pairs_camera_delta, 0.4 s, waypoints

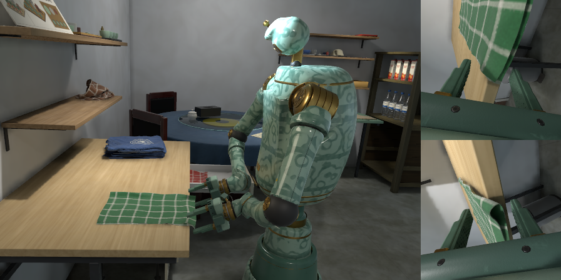R -70 244 1360, -94 32 6, 33 91 24, 59. L -62 301 1157, -95 32 6, 32 91 26, 59. Base. Camera 1397, 5 -96 -26

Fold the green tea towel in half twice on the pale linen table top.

R: position x=-6 y=-4 z=-1 rotation rx=+0.0 ry=+0.1 rz=-0.3 grip=-16 | L: position x=-6 y=-4 z=-1 rotation rx=+0.0 ry=+0.4 rz=-0.4 grip=-17 | base forward=+0 left=+0 turn_left=+0.0
